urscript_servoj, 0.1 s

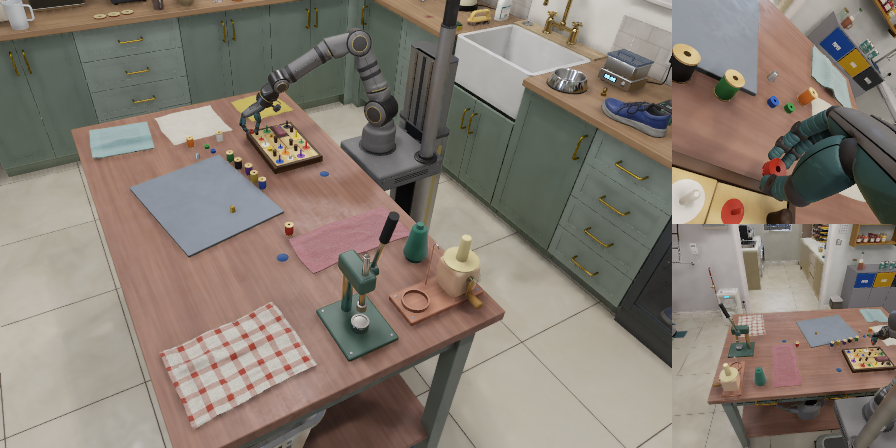R joints 65 20 47 107 -32 25 23, 511 -189 71, 1 -1 -100, 92 -38 1, 14, tips 13 27 104, 20 53 105, 6 54 105. Torso joints 522. Base. Camera 1108 1440 1084, -39 -65 -65, -87 49 4
servoj([1.1361, 0.3438, 0.8127, 1.8593, -0.5600, 0.4281, 0.3957])
rq_move(210)
set_thumb([0.013, 0.027, 0.104])
set_index([0.020, 0.053, 0.105])
set_middle([0.006, 0.054, 0.105])
set_torso([0.522])
set_base([0.000, 0.000, 0.0000])

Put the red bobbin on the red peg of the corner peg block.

servoj([1.2546, 0.2347, 0.8941, 1.9968, -0.4436, 0.3762, 0.3206])
rq_move(255)
set_thumb([0.014, 0.032, 0.102])
set_index([0.020, 0.051, 0.104])
set_middle([0.005, 0.051, 0.104])
